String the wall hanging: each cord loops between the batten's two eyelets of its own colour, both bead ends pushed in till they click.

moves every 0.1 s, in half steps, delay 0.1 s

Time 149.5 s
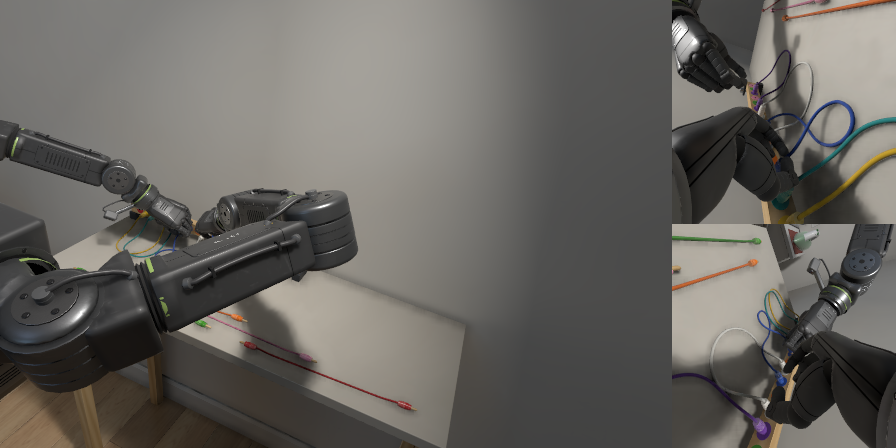C530 R454643458515587546407497537010t514523590i514556592m506537562r492534556l482532550e505575373 L427654477521587544407504537000t514470591i516456592m506463562r492466555l482467550e332590442

L505500515t500495499i501505498
L506498517t500496498i500503498
L507498519t501489494i502509494m500500498r500500498l500500498
L507500521t502484490i503514490m500500497
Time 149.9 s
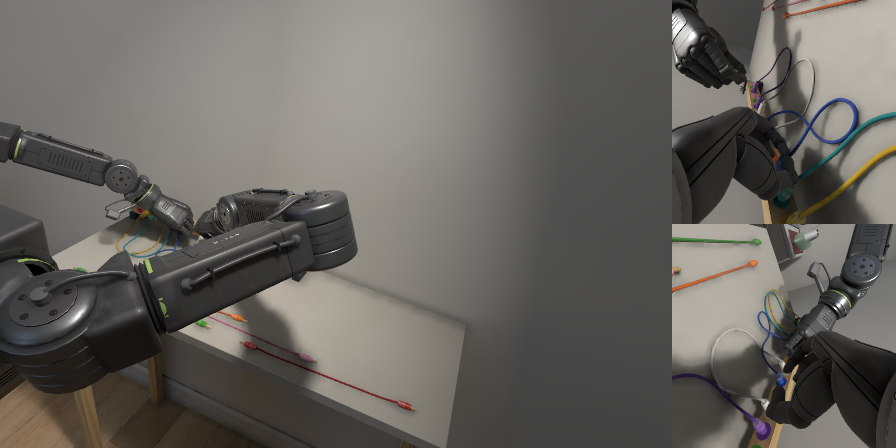C530 R453643457515587547407497537010t514523590i514556592m506537562r492534556l482532550e505575373 L428654478521588543407504537000t515469591i517457592m506463562r492466555l482467550e334591442

Lt502482489i503515489r500500497
Lm500500497l501500498
Li503514490r500500498
Lm500500497r500500498l501500498
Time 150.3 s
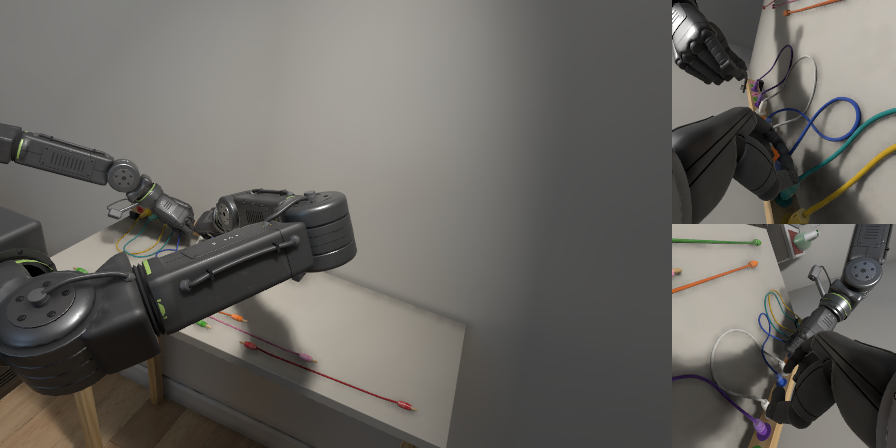C530 R453643457515587547407497537010t514523590i514556592m506537562r492534556l482532550e505575373 L428654479521588544407504537000t515468590i517458590m506463558r492466552l482467548e335592442

Lr500500498l500500498
L502500512t502483490m500500498
L499500504t501488493i502508494m500500501r499500500l500499500
L497498497t500499498i500496499m500500504r500500502l500500501
L495496491t499507500i498487501m499500506r500500505l500499503
R501500497500502500500 L493490486t499509501i498486502l500500503
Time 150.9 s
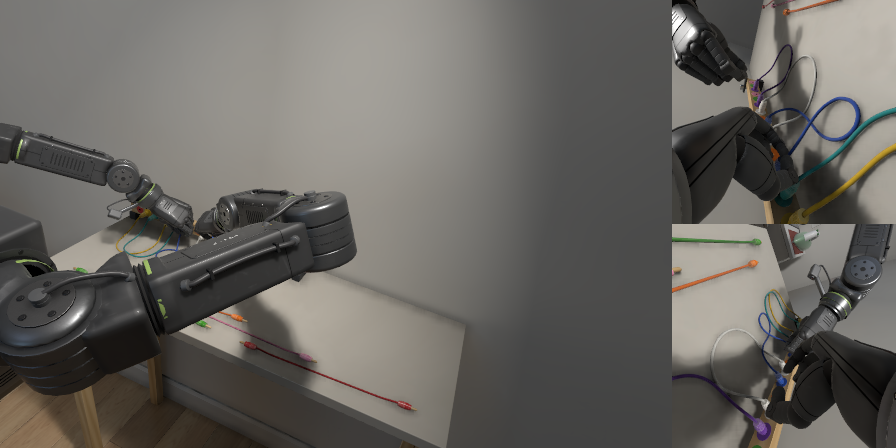C530 R454643457515587546407497537010t514523590i514556592m506537562r492534556l482532549e505575373 L428654479521587544407504537000t515468590i516457590m506463557r492466551l482467546e334592442

R505498483498516501500e507500489 L485478476498496501500t499510501i498488501m500500503e485468501
R512498468496532501500e514504480 L480466467498490501500t499507501i499496501e482450496
R521498452494550502500 L470462458497476503500t500502500l500500501e476436493
R529498445492562503500 L463466449495462504500t500499500i500502500e467452490
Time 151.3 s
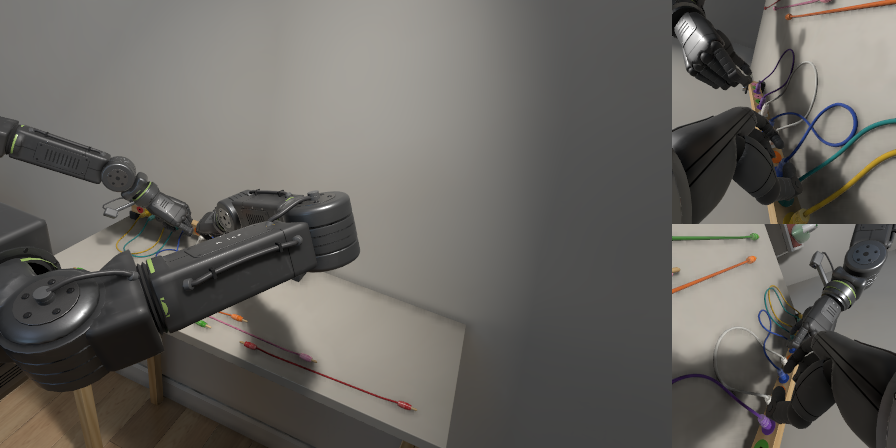C530 R455643456519588544410497544010t514523590i514556592m506537562r492534556l482532550e506575371 L426652476520588544406504535012t514478590i514443591m505463562r492466555l482467549e332587442

R534498441493566505500 L459472444492446503500
R536494440495568504500 L457478445492432501500l500501501
R536496439497566503500 L454482448494424500500
R535498437496564506500 L455484452496422499500
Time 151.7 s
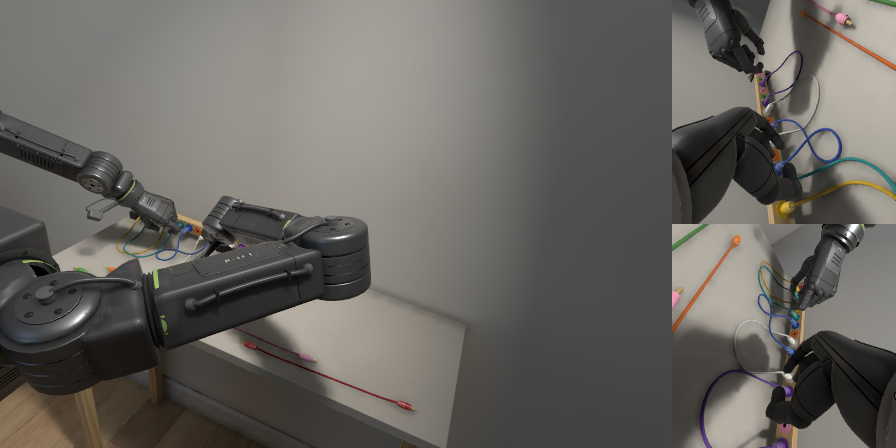C530 R461643446530590531432498573010t514523590i514556592m506537562r492534556l482532550e512580364 L419647467505590544400502508011t514477590i514445592m506463562r492466555l482467550e325582440

R535502437496562506500 L455488452495422498500
R536506439496562506500 L455494452493422498500e510510503
R534508439496560506500e505500485 L455500452493422498500e522500507
R534514439496560506500e505498490 L458506453491424499500e535482509
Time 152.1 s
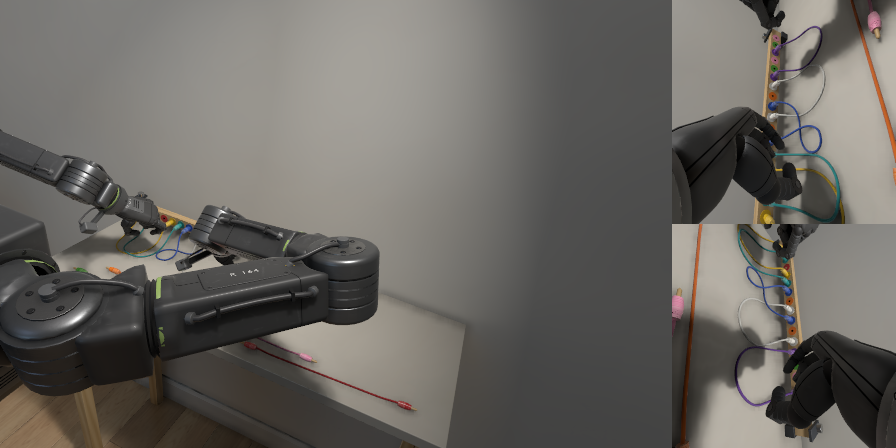C530 R467644435536592517463498593010t514523590i514556592m506537562r492534556l482532550e515583358 L411645459487591539407502464010t514477590i514445592m506463562r492466555l482468550e322587440

R532520442496560506500 L458512453492424496500e553464511
R531526444496560506500 L462518452492424496500e570430511
R528530448498556507500e499502503 L463522456492428496500e591404504
R523530451498552507500e494492506 L466522463493434498500e599398497
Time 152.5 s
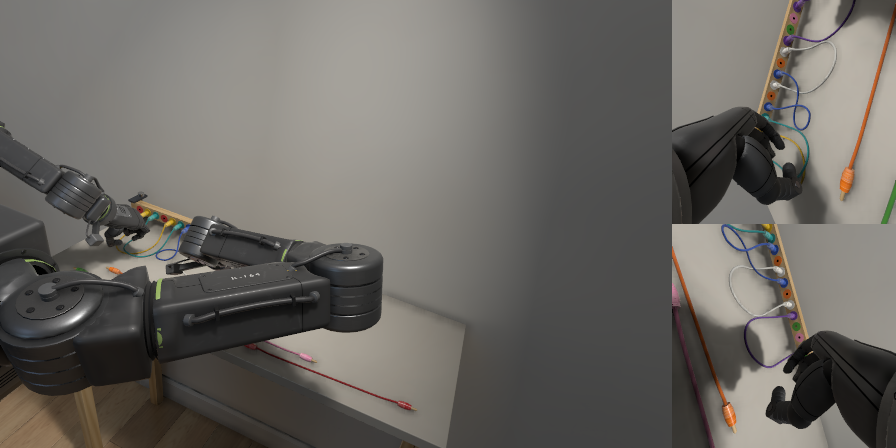C530 R473647425536593502497499600010t514523590i514556592m506537562r492534556l482532550e516584356 L404647451475593526431502427010t514477590i514445592m506463562r492466555l482468550e329582441

R520524461499542504500e491482512 L469520473496444499500e587416493
R515520469499534503500e496480514 L473516478498456501500e569442490
R508512480498520501500e496484512 L482510485498470501500e546466492
R503506490498510501500
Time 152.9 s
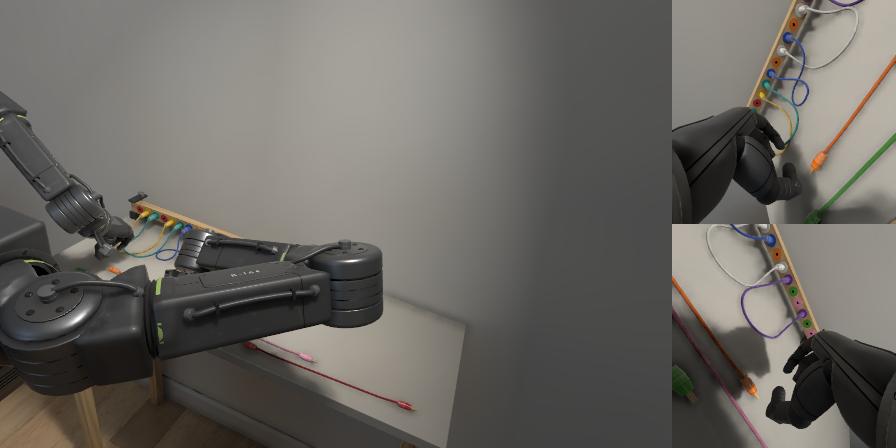C530 R477651418532595493524499597010t514523590i514556592m506537562r492534556l482532550e515582357 L399651445471595514459501409010t514477590i514445592m506463562r492466555l482468550e343568441

R501500496
L497500499
hold
hold
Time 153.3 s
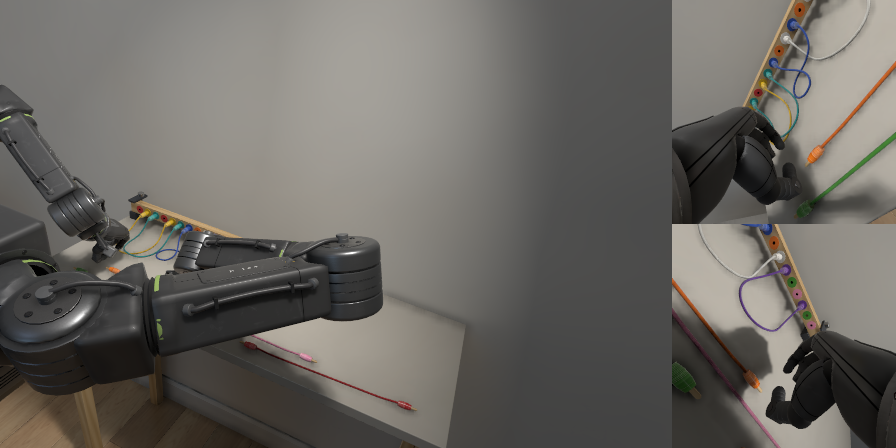C530 R477652416531595491528500596010t514523590i514556592m506537562r492534556l482532550e515581357 L398652444469595511466500406010t514477590i514445592m506463562r492466555l482468550e346565440

hold
R487516500498506494500e477476544 L507516495501500504500e532502499
R480532503497510491500e452456581 L514534493503500509500e563504499
R480546503498512488500e444460594 L518548491506500511500e582508497
R486548503499510490500t500502500i500497500e448478580 L514552493505500509500t500498500i500503500e578510493
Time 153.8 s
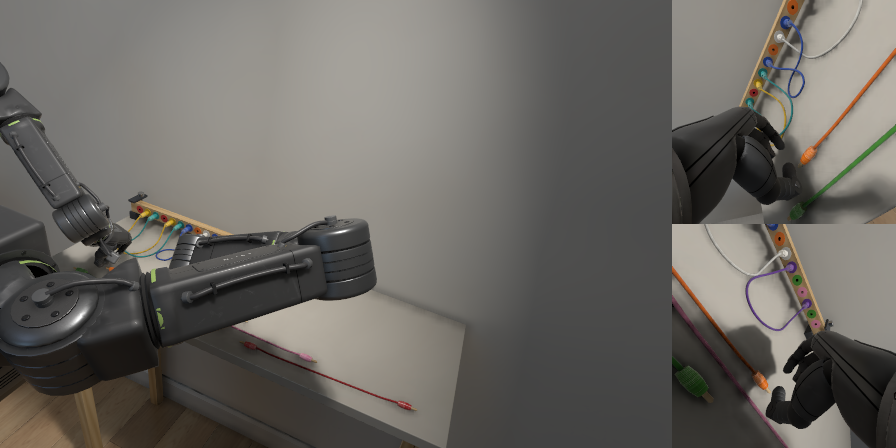C530 R475655417534594489531500595010t514523590i514556592m506537562r492534556l482532550e512578363 L399655443466593512466500406010t514477590i514445592m506463562r492466555l482468550e350566440

R491542499t500504500i501495500e466498553 L509544495t500496500i500505500e556512495
R494530500499502496500t500504500i501495500 L503532497
R496518499t500503500i501495500 L499518498t500497500i500505500
R497508499t500502500i500495500 L497508499t500498500i500505500
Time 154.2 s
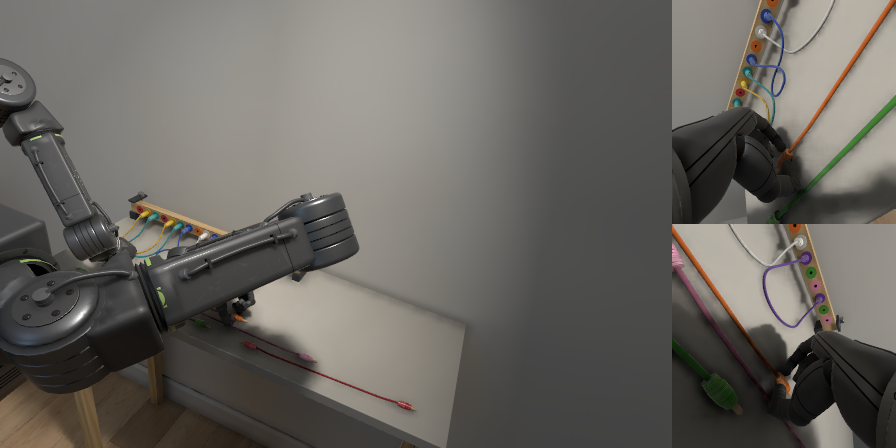C530 R474662417537592487534500594005t514527591i515551592m506537562r492534556l482532550e505576373 L401662443464592514466500406005t514474591i515449591m506463562r492466555l482468550e360568439

Rt500502500i500495500 Lt500498500
Rt500498500i500500501 Lt501500500
Rt501501499i501498499m500500499r500500499 Lt500500499i500502499l500500499
Rt501504497i501496497m500500497r500500497l501501498 Lt501497498i501504498m500500498r500500498l501500498
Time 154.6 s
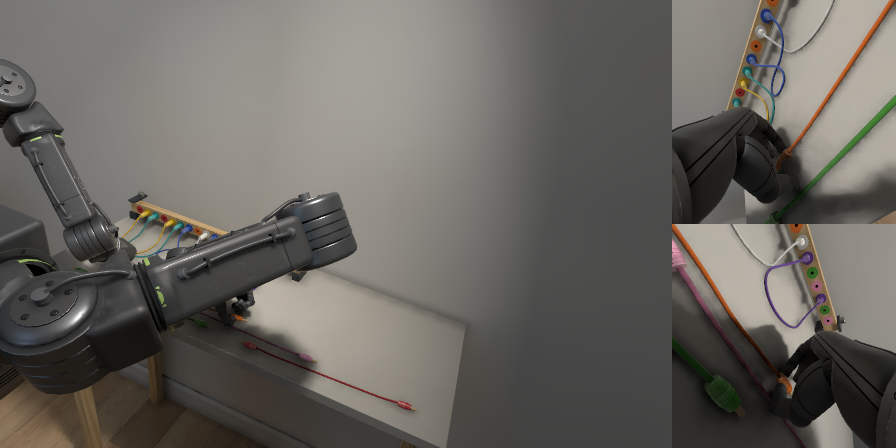C530 R474662417537592487534500594003t514527590i515548591m506537562r492534556l482532550e505576374 L401662443464592514466501406003t514473590i515451591m506463562r492466555l482468550e361568439

Rt501506497i501494497 Lt501494497i501506497m500500497
R499500496m500500497 L499502496i501505498r500500497l501500498
R497490497t501506498i501494498m500500497r499500498l500500498 L499490496t501494498i501506498m500500497l501500498e504486494
R497476497r499500498 L501476496m500500497r500500498e507468489
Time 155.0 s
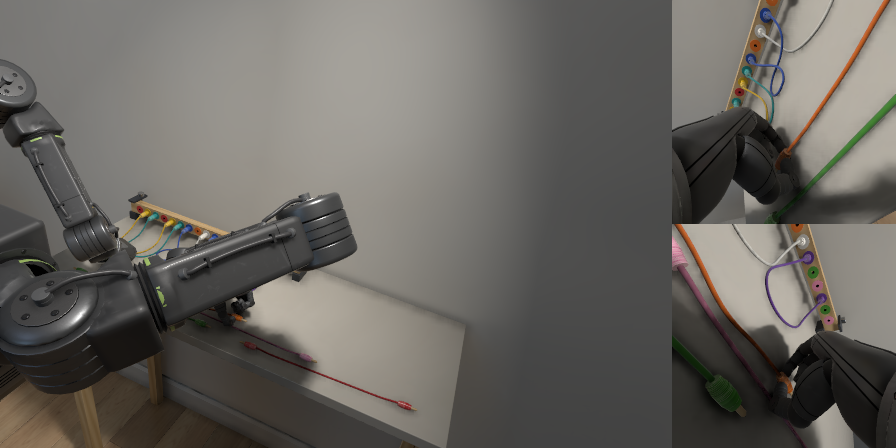C530 R474663417537592487534500594002t515528589i516548590m506537559r492534553l483533548e505576374 L401662443464592514466501406002t514472589i516452590m506463560r492466553l483468548e361568439

R496454499t501505498i501495498m500500497r500500498l500500498e499466492 L503454497i501505498r500500498l500500498e508446480
R494436500t500503499i500497499r500500498l500500498e496450489 L505436496t500497499i500503499m500500497r500500498l500500498e498436477
R492432501t500502499i500498499m500500498r500500498e488438491 L504432494t500498499i500502499r500500498
R492438501m500501499r500501498l500501499e483436493 L503438497r500499498l500499499
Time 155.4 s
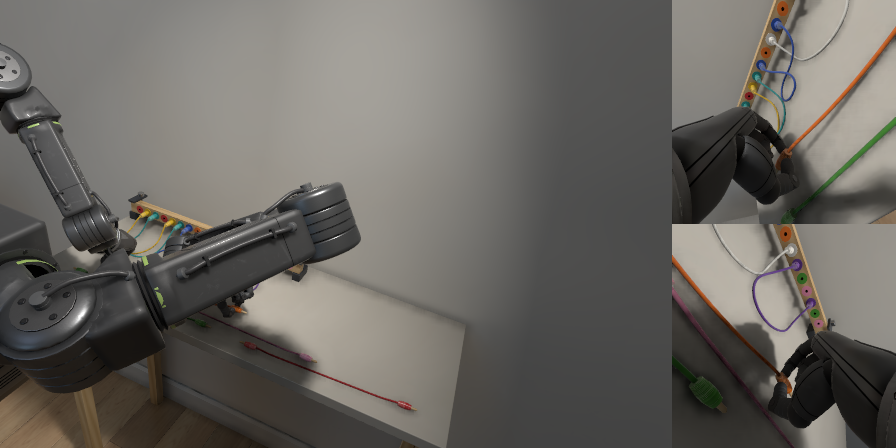C530 R473655417537592487534500594002t515528590i515548591m506537556r492534550l482533545e505572373 L402655443464592514466501406002t514472590i515452591m506463556r492467550l483467546e362561437

R494458500e484452497 L501458497
R496478499t500503499i500497499 Lt501497499i501503499
hold
hold
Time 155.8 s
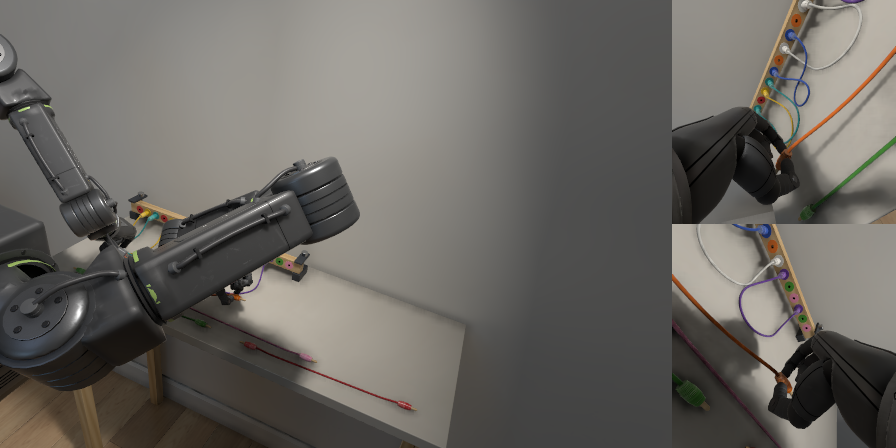C530 R472649417537592487534500594002t515528590i515548591m506538555r492535549l482534544e503563372 L402648442464592514466500406002t515472590i516452591m506463555r492466549l482467545e360554435

hold
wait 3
R496498501500498500500 L500498500500502500500
R488494515501486502500 L505494509499514498500
R475488530501472504500 L509490518499528498500
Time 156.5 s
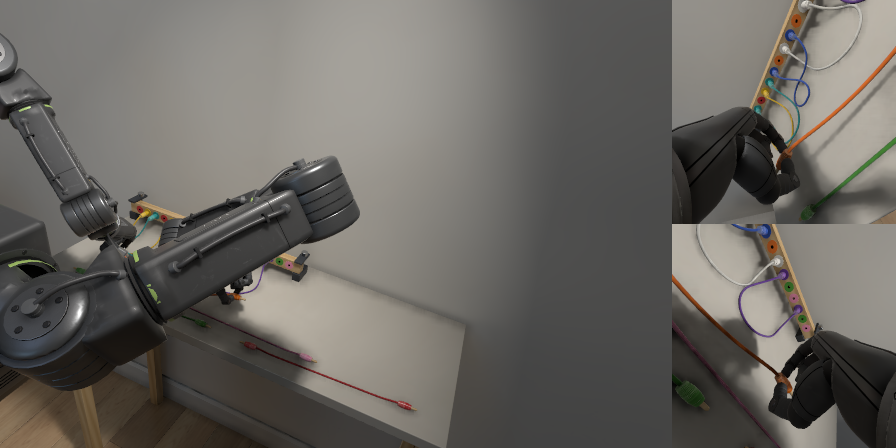C530 R472648417537592487534500594002t514528590i515548591m506538555r492535549l482534544e502563372 L402648442464592514465500406002t515472590i516453591m506463555r492466549l482467545e359554434

R460484548502456506500 L514486529497546497500
R449482560503444508500 L520482538496558495500e429498508
R441480568503436509500i501496498e513518493 L524480543495566493500i500504498r499499500l500499500e407516514
R439478573501432510500t501504499i501495498e518532491 L524480544495568493500t500496499i500505498l500499499e394532518
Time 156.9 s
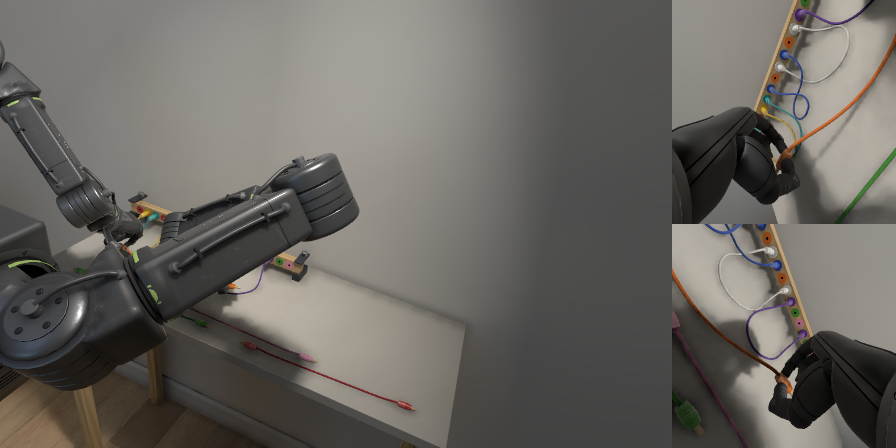C530 R467647425536593495513500599002t514528590i515548591m506538555r492535549l482534544e502562372 L405646447469593520446499416002t515472590i516453591m506463555r492466549l482467545e353553435

R441478572501430510500t501505499i501494497m500500499r500501499l500500499 L525480546495570493500t500495499m500499499r500499499e393542515
R443480573500430511500t501506498l500501499 L525480546494570494500t500494498i501506497l500499499e406546510
R445484573500430511500t500507497i501494496m500500498r500501498e489502517 L523482547494570494500t501493497m500499498r500499498e419542505
R449490573498430511500i502493496e488512521 L524486544492570494500t501492497i501507496l500500499e444536505
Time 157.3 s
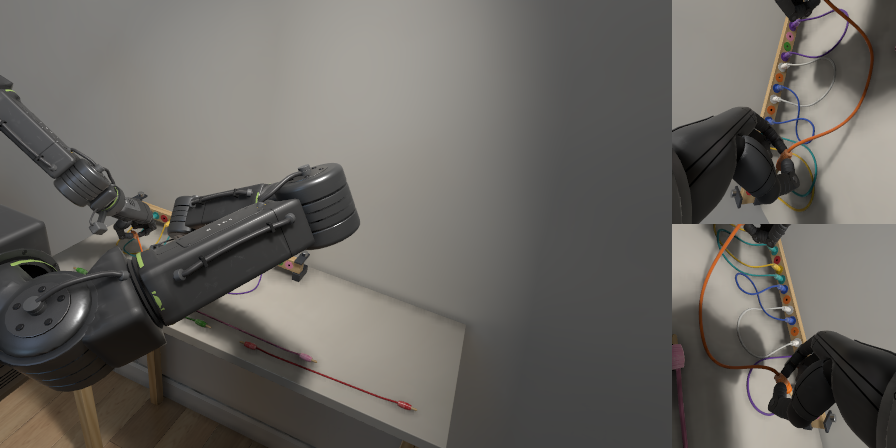C530 R457643437530595508474501597002t515528590i515547591m506538554r492536548l482534544e503565372 L410643455481595526417499444002t514472590i515453591m506463554r492465548l482465544e336558437

R460500573496430512500t501507497e488524527 L525492542492570496500l500500499e470528504
R474510575496432512500i501493496e486538533 L528500537492570496500i502508496e491520505
R490524580498432511500l500500499e487562536 L530508536494568496500e502534512
R501534580497434510500 L532516535494566496500e500570519
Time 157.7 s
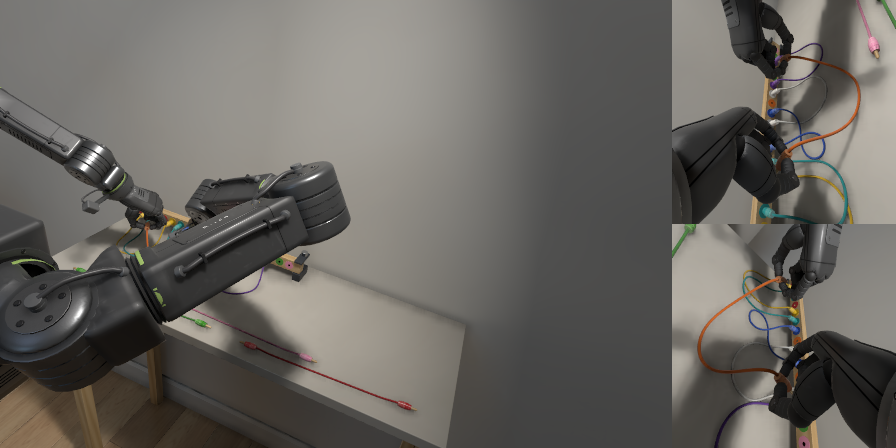C530 R449643450520597514438502578002t515528590i517547591m506538553r492536547l482535543e501567376 L414642462492596526402497482002t515472590i516453592m506462553r492464547l482465543e329563438

R509540573499438509500 L530524536494562496500e502596523
R511540562497446510500 L525530536494556496500e514604523
R512534547496456508500 L519528529495548498500
R509526533498466505500 L514522523497536497500
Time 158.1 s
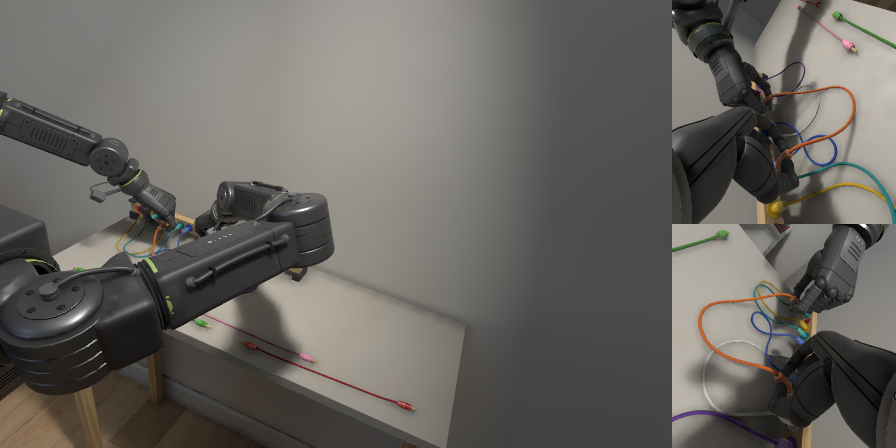C530 R450650463510598517414500551002t515528590i515547591m506538553r492536547l482535542e498583383 L420646469503597523402499517001t514472590i517453592m506462553r492464547l482465543e330576441

R504516518501478504500 L509514514499524498500
R500506506501488502500
Lt502494498
Rt500505498i501495497 Lt502496499i499505497
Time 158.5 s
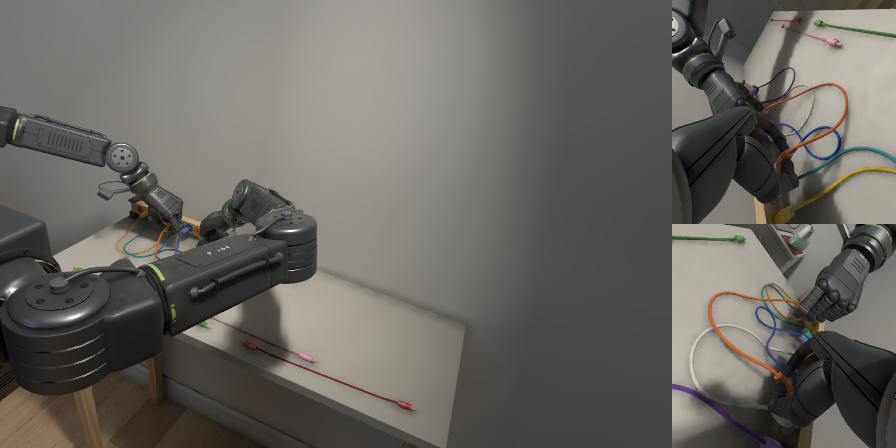C530 R451653468505598517407498537002t515528590i515547591m506538553r492536547l482535542e495592386 L422649472508598521406500534001t514472590i517453592m506462553r492464547l482465543e333585442

Rt500503499i501497498l500500501 Lt502497499i499504497m500500501r500500501l501500501
Rm500500501r500500501 Li499504498
Rm500500502l501499502 Lt500496499m500501502r500501502
R499500498r500499502 Ll500501501
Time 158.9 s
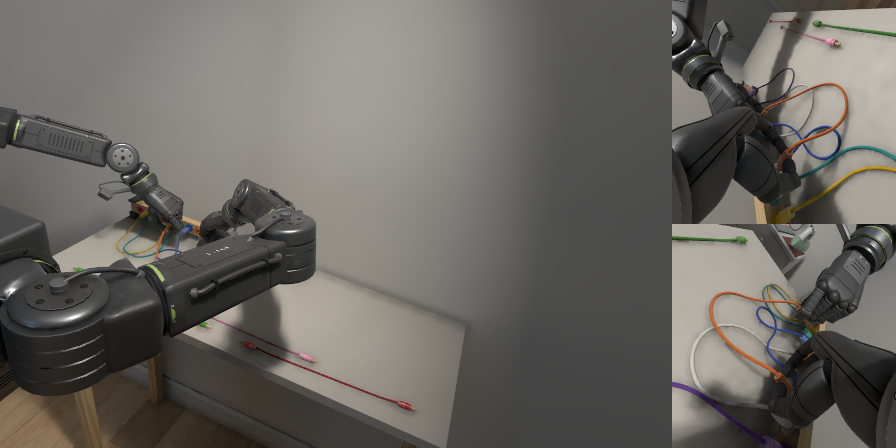C530 R451653468505598517407498537002t515528590i516547591m506538553r492536547l481535543e495592386 L422650472508597521406500534002t516473591i516453591m506462554r492464548l482465544e333585442

R501502502
R501504504498500501500
R502504506
R503502508
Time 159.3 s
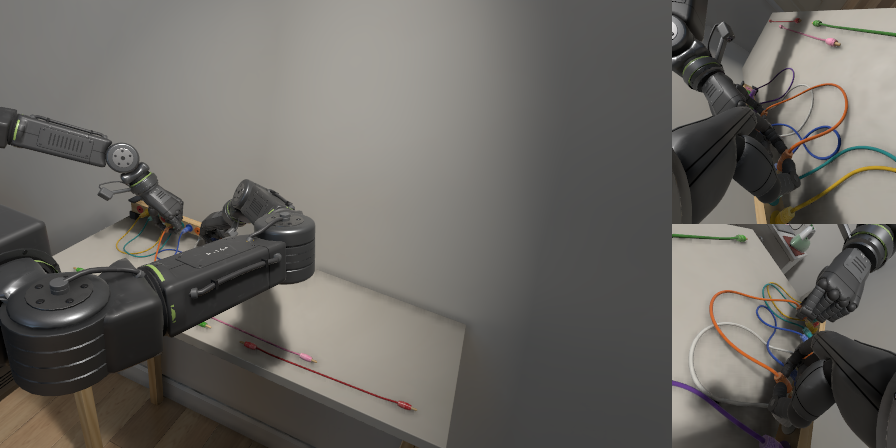C530 R451654468505599516407498537002t515528590i516547591m506538555r492535549l482534544e494593386 L422649472508597521406500534002t515473591i515453592m506463555r492465549l482466544e333585442

R503500508
R503498508
R504498505500500500500t500504498i500496498
R501500502t500505498i500495498r499501499
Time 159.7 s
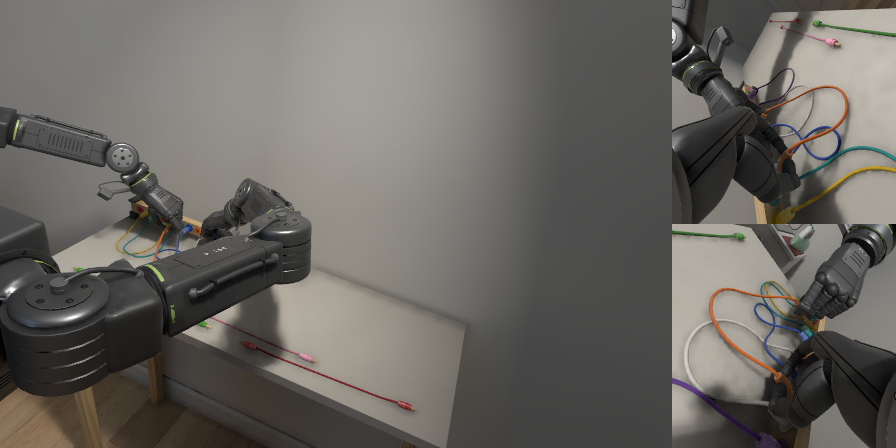C530 R451654470504599516407498537002t515528590i516547591m506538555r492535549l482534544e493594388 L422649472508597521406500534002t515473591i515453592m506463555r492465549l482466544e333585442

Ri500496499l500500499
Ri501495498m500500499l500501499
Rt500506498r500500499
Rt500507497i501493496
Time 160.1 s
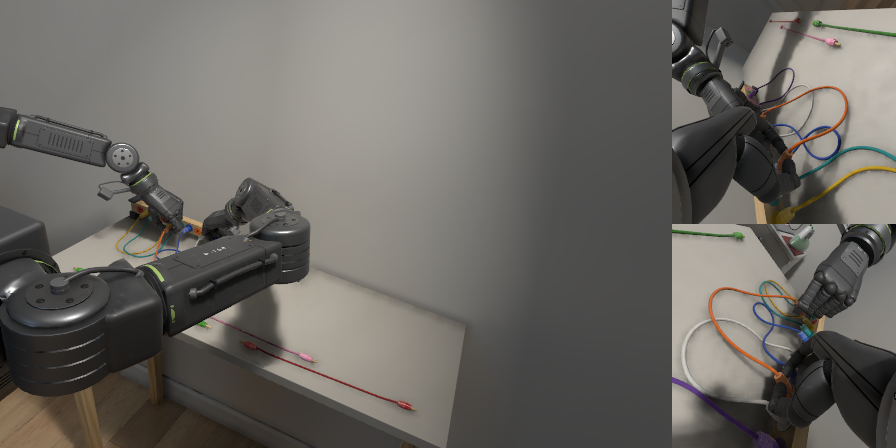C530 R451654470504599516407498537002t515528590i515547591m506538554r491536548l482534544e492594388 L422649472508597521406500534002t515473591i515453592m506463555r492465549l482466544e333585442

R502500499t501513494i502488493
R503502501t502519489i504483488
R504502505t502520488i504482487
R504504505t503521487i504481486m500500499
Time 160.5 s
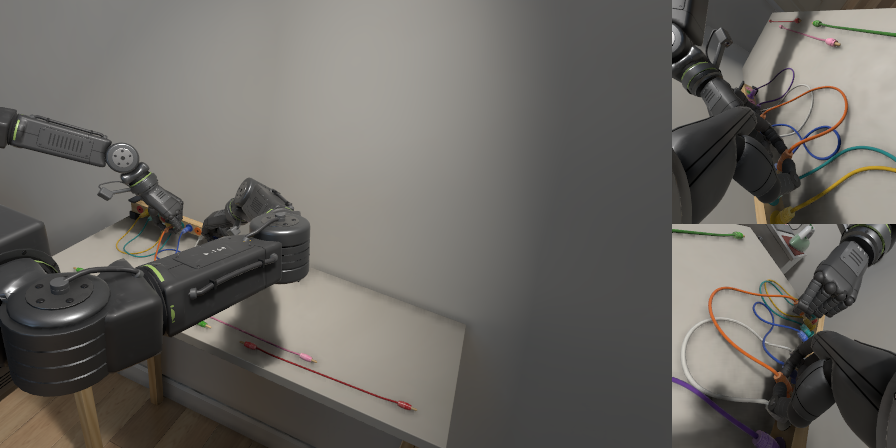C530 R452654470504599516407498537002t515528590i516547591m506538554r491536548l482535544e492594388 L422649472508597521406500534002t515473591i515453592m506463555r492465549l482466544e333585442

R505504507500502500500l500500499
R505506509t502521487r500501499
R508506510
R510504509
